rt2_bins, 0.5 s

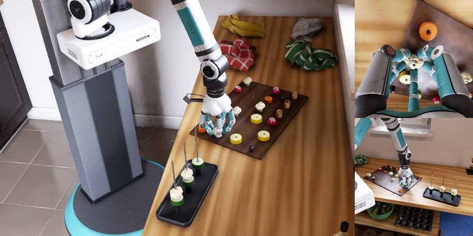R 516 172 859, 0 0 -100, 24 97 0, 33, tips 0 -24 147, 23 -7 147, 16 21 147, -14 20 147, -24 -8 147. Base. Camera 1431 -606 1797, -67 45 -59, 61 79 -8

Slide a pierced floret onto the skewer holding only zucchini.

0 130 126 149 128 128 128 230 128 133 125 117 131 124 121 119 124 135 119 123 138 132 123 128 128 128
